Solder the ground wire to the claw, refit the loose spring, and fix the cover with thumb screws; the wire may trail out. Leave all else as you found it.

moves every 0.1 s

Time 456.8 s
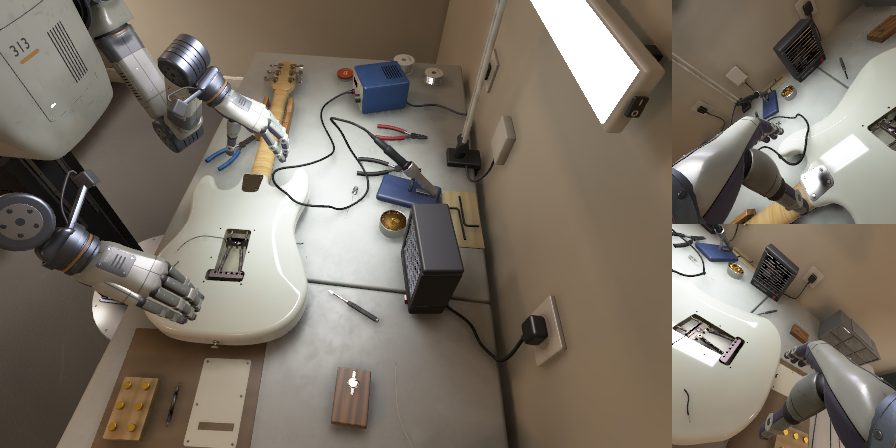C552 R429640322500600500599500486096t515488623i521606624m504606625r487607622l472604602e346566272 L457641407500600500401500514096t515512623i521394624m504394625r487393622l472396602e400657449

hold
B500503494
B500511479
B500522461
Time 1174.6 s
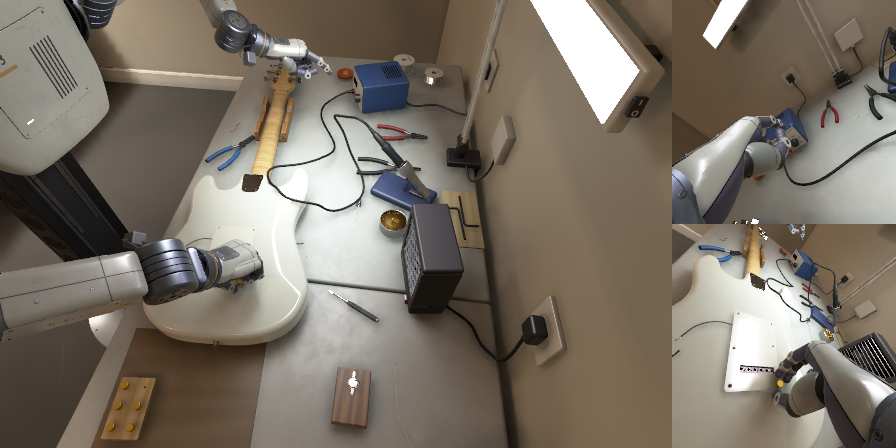C552 R454659339500600499551501586017t515530624i524562626m507563625r490540566l478539560e385572276 L482645484536593509410537479000t533422594i529390621m505460564r490463559l478463554e400573538

R501500500500453500500
R501500500500444500500e527524518
R500501501500439500500
R500500501500438500500e541510534
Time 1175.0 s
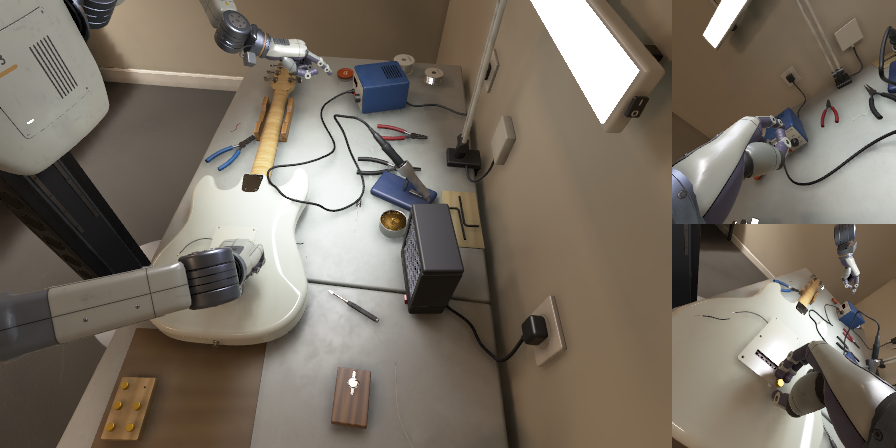C552 R454659338500600500488501599017t515530624i524562626m507563625r490540566l478539560e393582281 L482645485536593509410537479000t533422594i529390621m505460564r490463559l478463554e400574538

R500500501500438500500
R501500500499439500500e540501541
R501501500499439500500
R501500500498439500500e532491541
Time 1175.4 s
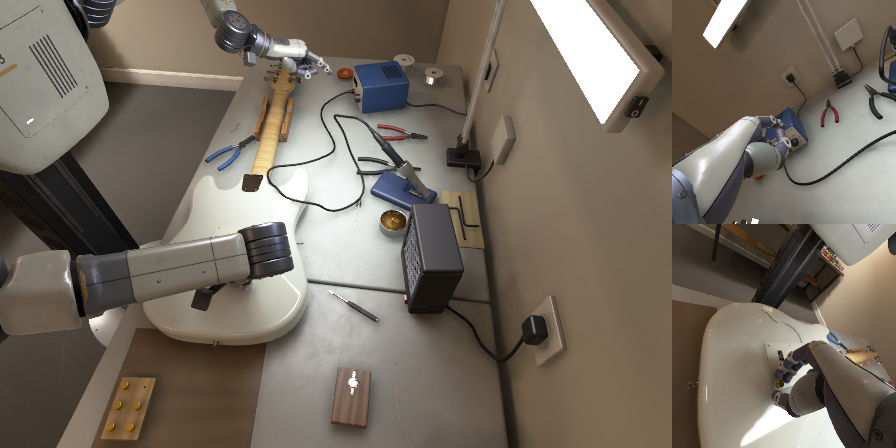C552 R455659339501600501421500561017t515530624i524562626m507563625r490540566l478539560e408584295 L482645485536593509410537479000t533422594i529390621m505460564r490463559l478463554e400573538

R500500500498439500500
R500500499498439499500e522485533
R500500499499440499500
R501500499499452500500
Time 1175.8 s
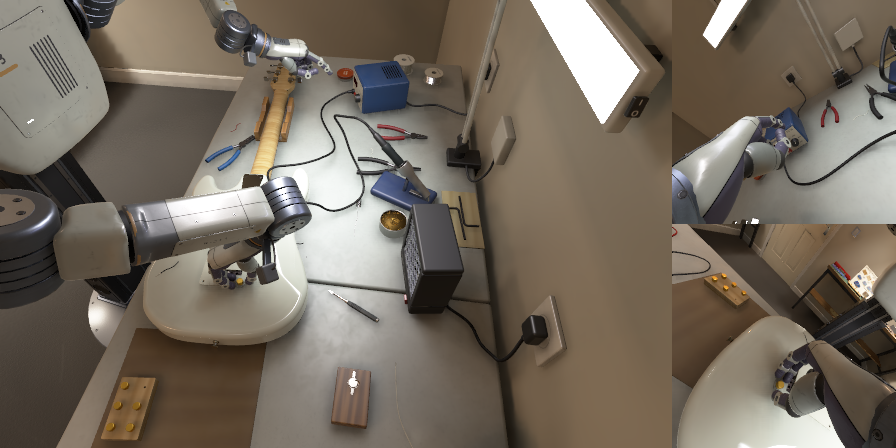C552 R455659339501600501401501489017t515530624i524562626m507563625r490540566l478539560e416580306 L482645485536593509410537479000t533422594i529390621m505460564r490463559l478463554e400573538

R501500500499473500500
hold
hold
Rt500502500i500498500m500499500
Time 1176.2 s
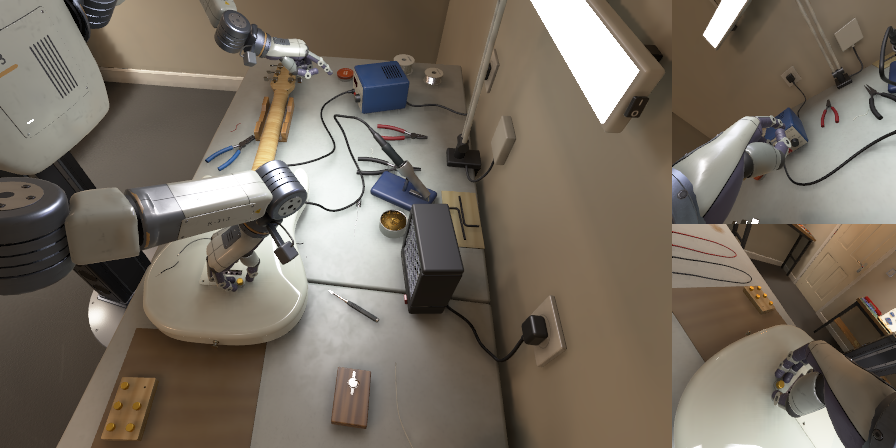C552 R455659339500600500406500465017t515530624i524562626m507563625r490540566l478539560e418580308 L482645485536593509410537479000t533422594i529390621m505460564r490463559l478463554e400573538

R502500498500502500500t500506500i500494500m500496500
R503500497m500496500
R503500497500503500500t500505500i500494500m500495500
R502500499500503500500t500505500i500494500m499500500
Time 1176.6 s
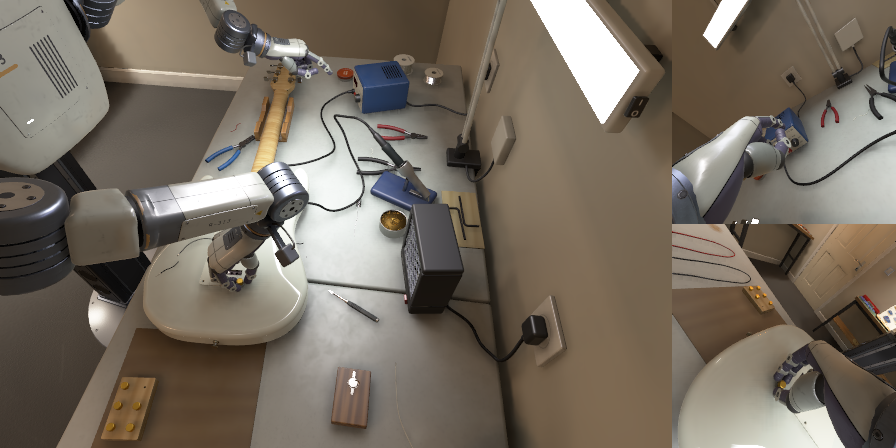C552 R455659338500600500405500467007t515536625i524556626m507561626r490540566l478539560e418580308 L482645485536593509410537479000t533422594i529390621m505460564r490463559l478463554e400573538

R501501499499503500500t500505500i499494500m500500499
R501501499500506500500t500505500m500500499e501498500
R500501499500523500500t500502499i499498499m500496499
R500500499500543500500t501506497i499497498m500494498r500500498l500500498
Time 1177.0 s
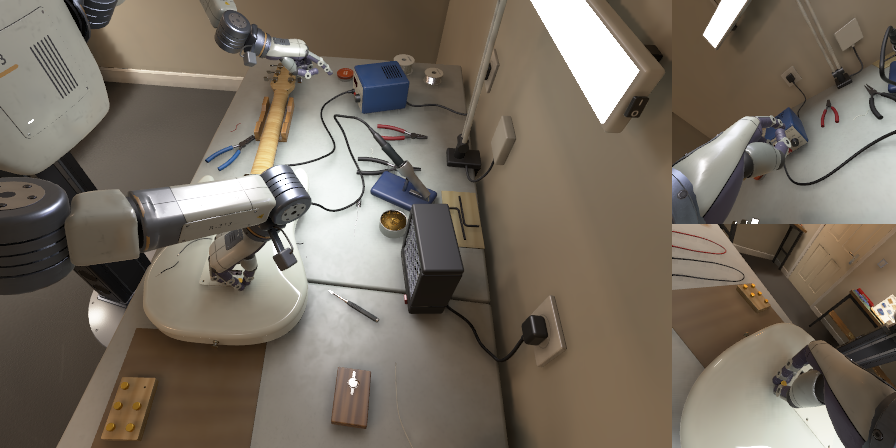C552 R456659338500600500402500478002t515540625i523551626m506562626r490540566l478539560e417580308 L482645485536593509410537479000t533422594i529390621m505460564r490463559l478463554e400573538

R500500499500557500500t501508496i499496498m500492497r500500497l501500497e487510477
R500500499501560500500t501509496r500500497
R501500500501561500500t501510497i499496499m499491497r500500497l501501497e475501465
R501500500501561500500i499496498r500500497
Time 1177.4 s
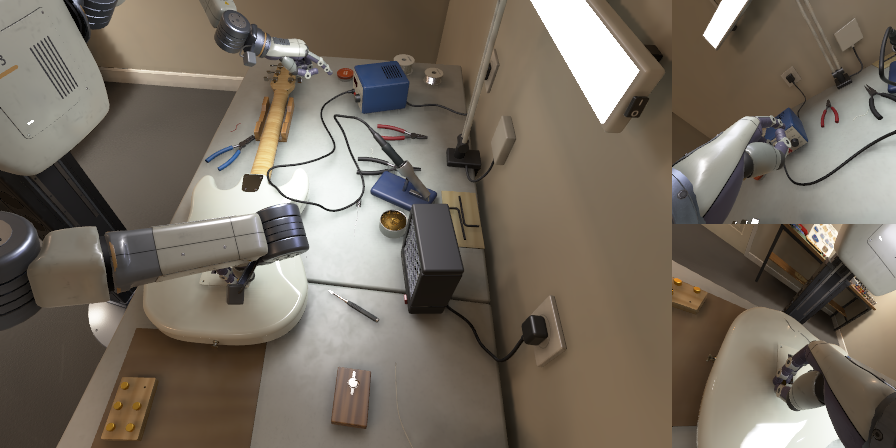C552 R455659338500600500413500550000t515541623i523550625m507562626r490540562l479539557e411583298 L482645485536593509410537479000t533422594i529390621m505460564r490463559l478463554e400573538

R501499500500561499500m499490496r500500497l501500498
R501499501500560499500i499496498m500489496r500500497l500500498e461496459
R501499501500561499500l500500498e460489462
R502499502501560499500
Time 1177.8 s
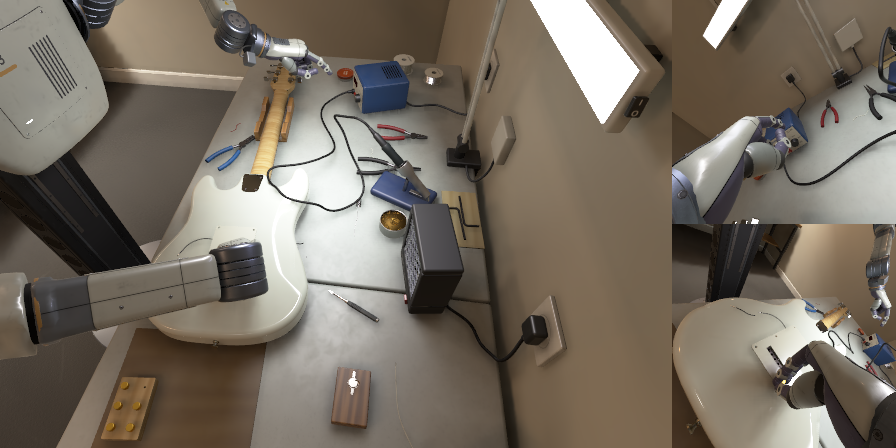C552 R455659337500600499473501596000t515543623i523548624m506561626r490540559l479540554e397582284 L482645484536593509410537479000t533422594i529390621m505460564r490463559l478463554e400573538

R502499502501560499500t501508497i499498500r500501498l500501498e464482473
R503499502501556499500t502509496i499500500m499491496
R504499502501544499500e484472491
R506499502501530498500t503511496m500491496r499501499l500501499
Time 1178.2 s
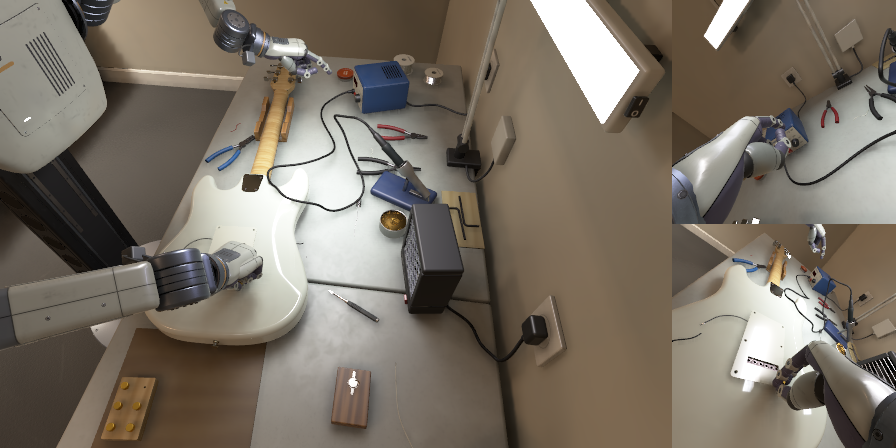C552 R453659338499600500542501591000t513542623i523546624m506560626r490541557l479541552e386574276 L481645485537593509410538479000t533422594i529390621m505460564r490463559l478463554e400573538

R507499501500520498500
R507499501499516499500r500502499
R506499501499516499500i500501501
R506499501499516499500
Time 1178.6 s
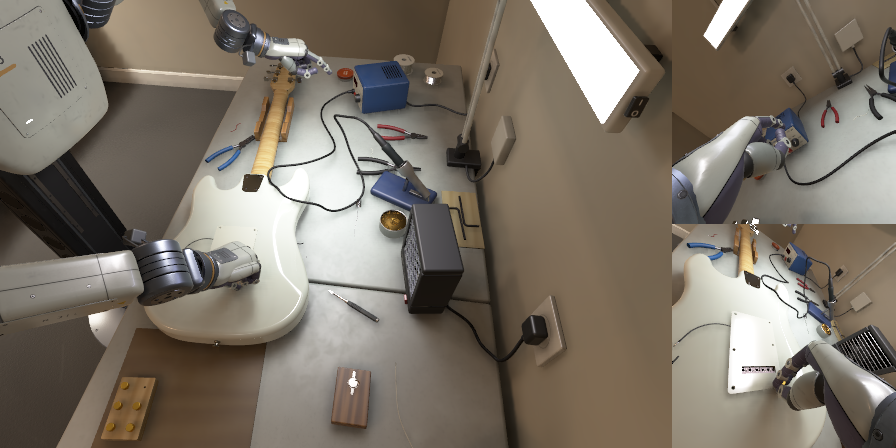C552 R454659338499600500562500578000t512541623i522546623m506560625r490542556l478541551e387565278 L481645485537593509410538479000t533422594i529390621m505460564r490463559l478463554e400573538

R506499500499516499500e516463521
R506499499499515499500e514468520
R505499499500513499500m499491496e507483511
R505499500500511499500e498502498
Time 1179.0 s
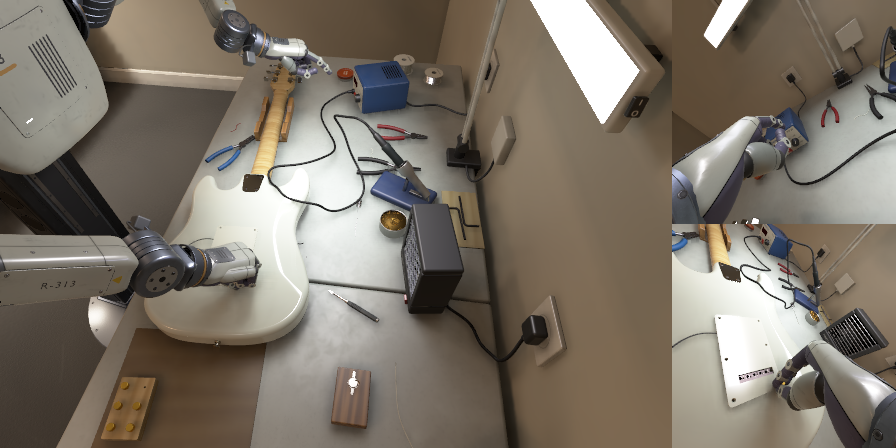C552 R454659338499600500576501564000t512541623i522545624m506560625r490543556l478541551e391555284 L481645485536593509410537479000t533422594i529390621m505460564r490463559l478463554e400573538

R505499500500511499500
R505499500500511499500
R505499499499511499500i501503501
R505499499499511499500
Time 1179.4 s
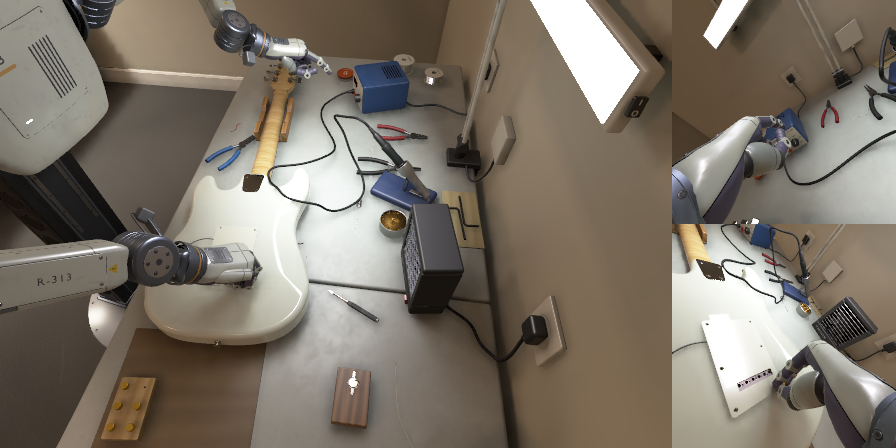C552 R454659339499600501585500553000t513541624i522545623m506559625r490543556l478541551e387563278 L482645485536593509410538479000t533422594i529390621m505460564r490463559l478463554e400573538

R505499499499511499500
R505499499499511499500
R505499499499511499500
R505499498499511499500
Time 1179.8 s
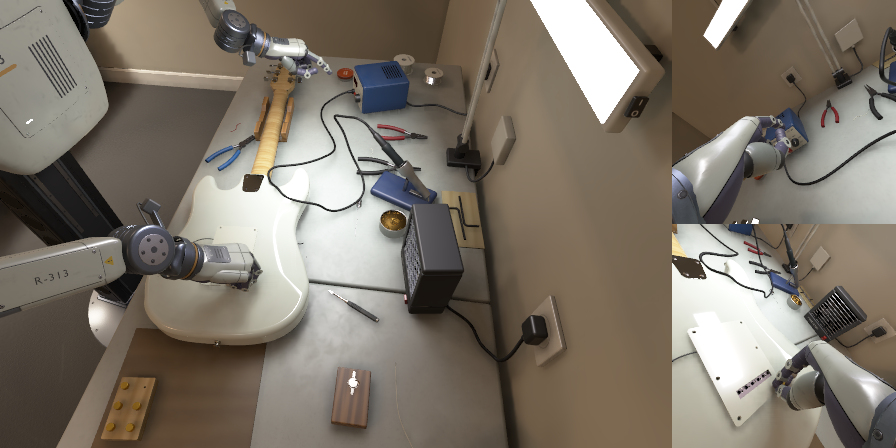C552 R454659339500600500592500540000t513541624i522545623m506558625r490543556l478541551e384569275 L482645485536593509410537479000t533422594i529390621m505460564r490463559l478463554e400573538

R505499498499522500500t501512496i501504502
R505499498499539500500e508523503
R506499498499553499500e520525511
R506499498499560499500e531522520
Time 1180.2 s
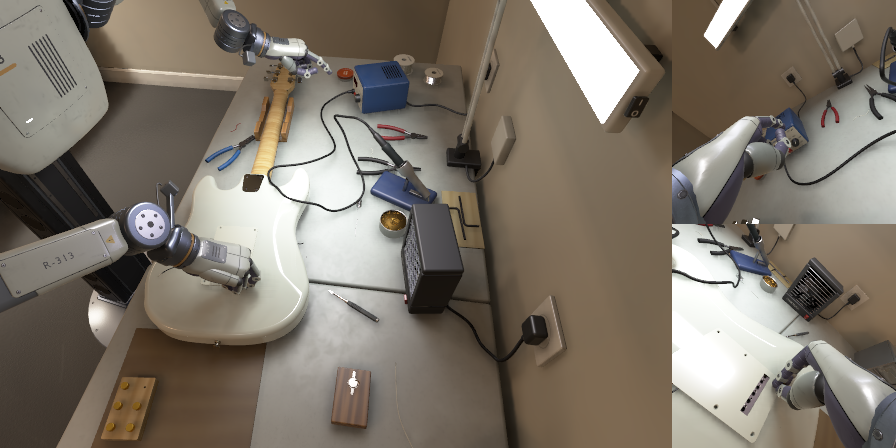C552 R454659339499600501600501499000t513541624i523545624m506558625r490543556l478541551e387577276 L482645485537593509410538479000t533422594i529390621m505460564r490463559l478463554e400573538

R507499497499561499500e539519529
R506499496498562499500e541518533
R506499495498561500500e539518536
R505499495498561500500t502513495i502507502m500494497e534519535
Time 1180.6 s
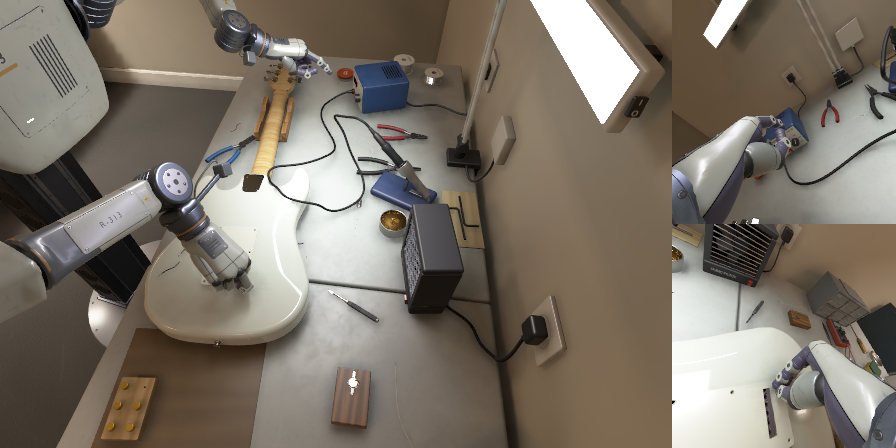C552 R454659340500600501571501429000t512540624i522544623m506558625r490543556l478541551e401584287 L482645485536593509410537479000t533422594i529390621m505460564r490463559l478463554e400573538

R505499494499562500500e529522535
R503499494498562500500e527510534
R502499494498548501500e521498527
R502499494498526501500e512492515
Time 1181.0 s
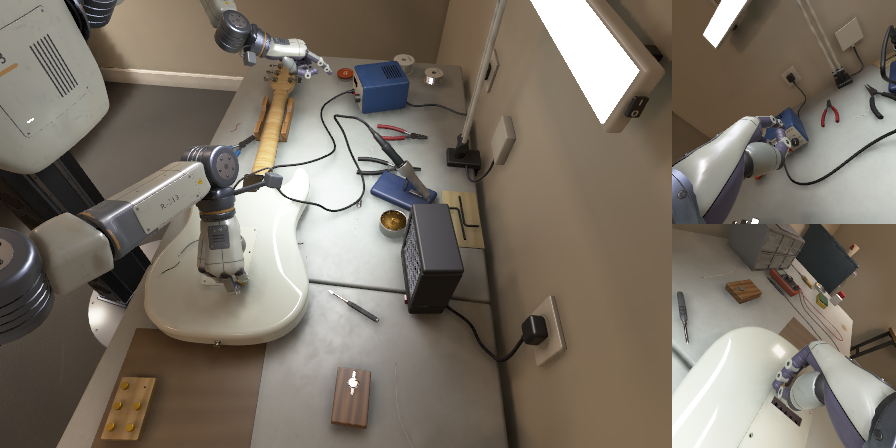C552 R455659340501600501504501400000t511540624i522543622m505558625r490543556l478541551e411588299 L482645485536593509410537479000t533422594i529390621m505460564r490463559l478463554e400573538

hold
hold
hold
R500501499500500500500
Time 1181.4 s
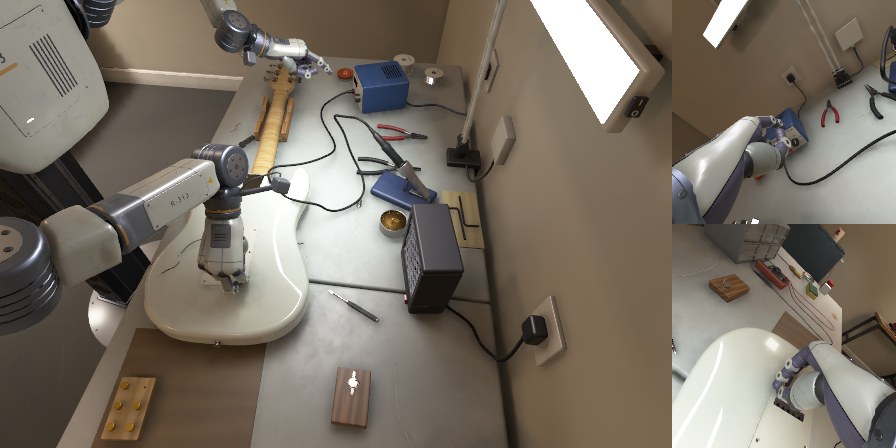C552 R455659340500600501497501400000t511540624i522543622m505558625r490543556l478541551e412587300 L482645485536593509410537479000t533422594i529390621m505460564r490463559l478463554e400573538

Rt504515494
hold
hold
hold
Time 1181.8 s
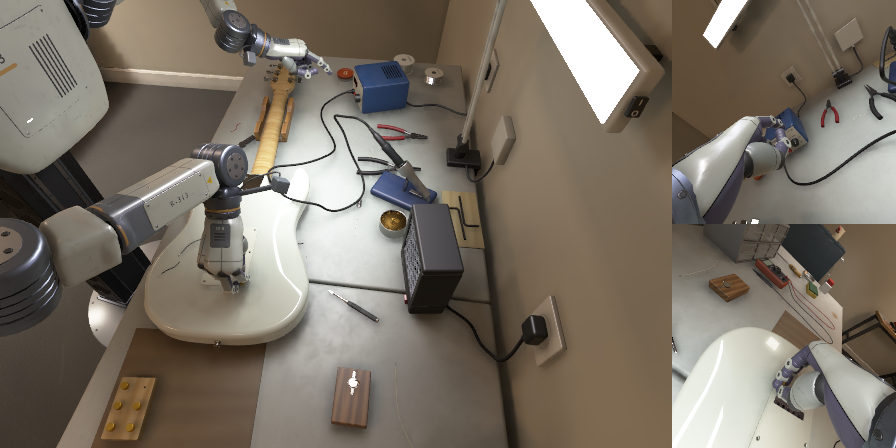C552 R455659340501600501496502400000t512541623i522545623m505559625r490543556l478541551e412588300 L482645485536593509410537479000t533422594i529390621m505460564r490463559l478463554e400573538

R500500499500500500500
hold
hold
hold
